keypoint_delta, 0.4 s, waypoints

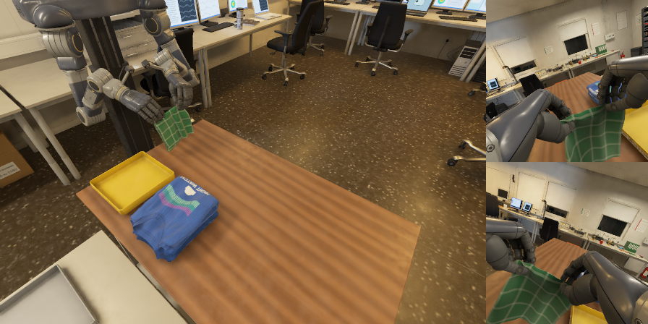R -319 500 802, 53 85 7, 71 -39 -58, 0, tips 16 41 122, 21 57 125, 4 56 125, -13 52 121, -27 54 109. L -259 500 877, 3 85 -53, -72 39 58, 0, tips 17 -40 123, 21 -55 125, 4 -54 125, -13 -50 122, -28 -51 109. Base. Camera 1514, 1 68 73, 100 -1 0

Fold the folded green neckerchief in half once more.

R483501472504499496504497496t500510496i499492497m500498499r500500500l500501500 L481502468505499496511493492t501485494i499510496m500503498r500500500l500500500 B500500500
